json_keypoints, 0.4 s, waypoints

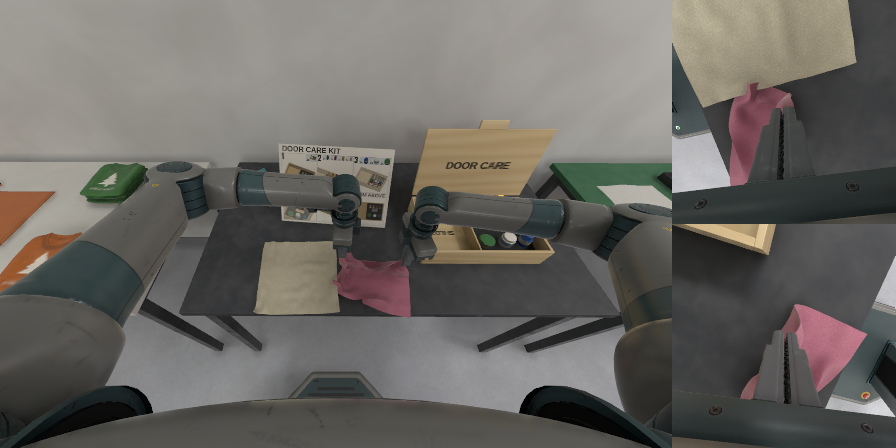R 500 -219 109, 1 0 -100, -99 -13 -1, 3. L 521 -22 123, 0 0 -100, 100 -9 0, 2. Base. Head 0 52. Camera 132 -2 771, 61 0 -79, 0 -100 0
{"right": {"points": [499.0, -218.8, 228.8, 511.0, -217.6, 108.9, 488.6, -220.7, 108.7]}, "left": {"points": [521.9, -21.7, 242.8, 532.4, -22.5, 122.7, 510.3, -20.6, 122.8]}, "base": [0.0, 0.0, 0.000], "head": [0.000, 0.906]}

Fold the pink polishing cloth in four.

{"right": {"points": [504.6, -224.7, 230.4, 517.6, -224.2, 110.5, 492.6, -225.6, 110.3]}, "left": {"points": [525.0, -15.7, 243.6, 535.8, -16.4, 123.7, 514.9, -14.5, 123.6]}}
